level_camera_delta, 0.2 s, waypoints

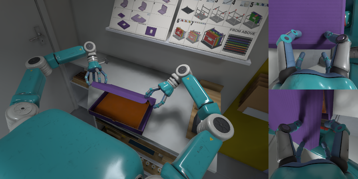R 121 512 488, -69 65 -30, 25 -18 -95, 80, tips 0 -47 123, 46 0 123, 0 47 123, -47 0 123. L -189 515 620, 27 65 -71, 45 -74 -51, 79, tips 0 46 123, 48 0 123, 0 -46 123, -47 0 123. Base. Camera 678, 4 67 74, 100 -6 0

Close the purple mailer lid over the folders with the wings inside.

R492507497498477471499t500500500i500500500m500500500r501500500 L503506493520523521501t500501500i499500500m500500500r500500500 B500500500
